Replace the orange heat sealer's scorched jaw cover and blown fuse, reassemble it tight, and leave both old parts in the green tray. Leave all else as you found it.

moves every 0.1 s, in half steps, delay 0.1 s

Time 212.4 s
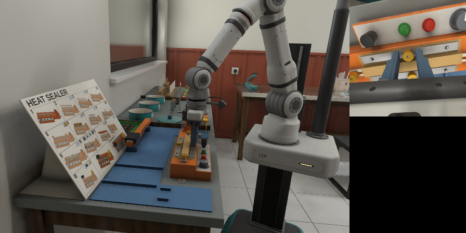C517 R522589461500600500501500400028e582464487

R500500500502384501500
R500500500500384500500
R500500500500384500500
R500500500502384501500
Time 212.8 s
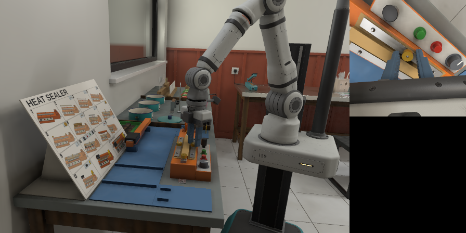C517 R522590461500600499575500433028e581464487

R500498500502384501500
R500498500500384500500
R499500502500386500500
R500500500500386500500
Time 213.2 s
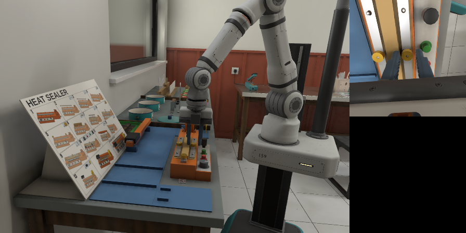C517 R522589461500600500599500511028e581464487

R500500500502384501500
R500500500499384502500
R500500500500384500500
R500500500500392500472
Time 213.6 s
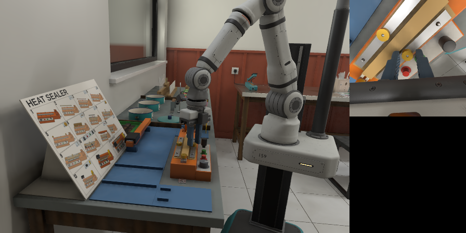C517 R522590461500600499559500581028e581464487

R500500500500430500500
R500500500500482500500
R500498500500542500500
R502498501500588500500
